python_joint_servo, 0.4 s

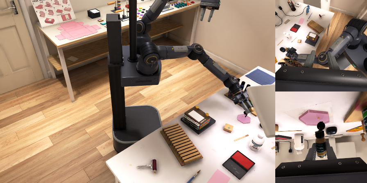R joints -8 101 -83 52 -2 23 93, 687 -495 835, 37 -81 -46, 91 41 0, 27. L joints -36 43 6 45 19 98 97, 415 -143 1309, -32 -53 -78, -79 60 -8, 36. Torso joints 572. Base. Camera -129 -1423 1826, 7 76 -64, 100 -9 0
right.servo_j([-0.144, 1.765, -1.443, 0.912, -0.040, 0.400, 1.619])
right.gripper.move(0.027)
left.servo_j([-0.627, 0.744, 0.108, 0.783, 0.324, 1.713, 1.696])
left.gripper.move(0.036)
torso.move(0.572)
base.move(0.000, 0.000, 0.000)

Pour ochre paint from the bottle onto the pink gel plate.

right.servo_j([-0.121, 1.757, -1.444, 0.908, -0.043, 0.382, 1.611])
right.gripper.move(0.019)
